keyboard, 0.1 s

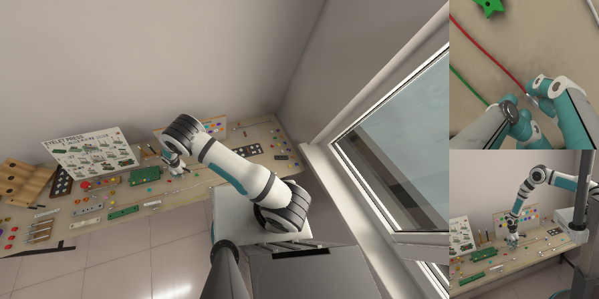R -292 966 353, -1 100 -1, -97 -1 -24, 38, tips 0 28 100, 15 -5 147, 15 21 147, -15 21 147, -15 -5 147. Base. Camera 996, 0 88 48, 100 0 0

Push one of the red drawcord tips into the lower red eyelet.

> d1 f4
